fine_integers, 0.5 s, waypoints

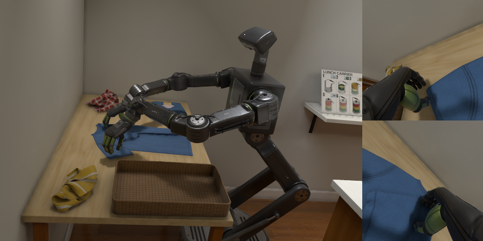R 666 -122 18, -1 -5 -100, 99 14 -1, 47, tips 15 16 124, 21 78 125, 4 78 125, -12 78 122, -27 80 109. L 656 152 46, 0 1 -100, -88 -47 0, 29, tips 15 -25 124, 21 -68 125, 4 -69 125, -12 -69 122, -28 -71 109. Base. Camera 600 1413 722, -16 -91 -38, -98 12 13
66635,-12206,1848,20425,23487,-689,4666,1506,1599,12381,2100,7764,12533,403,7765,12529,-1221,7822,12186,-2737,7987,10919,65559,15155,4642,-26926,16094,37,2867,1489,-2467,12431,2076,-6811,12519,375,-6857,12508,-1224,-6920,12183,-2784,-7086,10908,0,0,0

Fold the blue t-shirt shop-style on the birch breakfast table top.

66618,-12200,1735,20439,23496,-723,4719,1504,1606,12375,2078,7819,12553,403,7781,12545,-1218,7828,12183,-2726,7970,10906,65624,14546,2225,-26924,16101,51,2851,1485,-2448,12439,2067,-6837,12475,376,-6925,12557,-1221,-6925,12180,-2779,-7100,10909,-1,4,-2
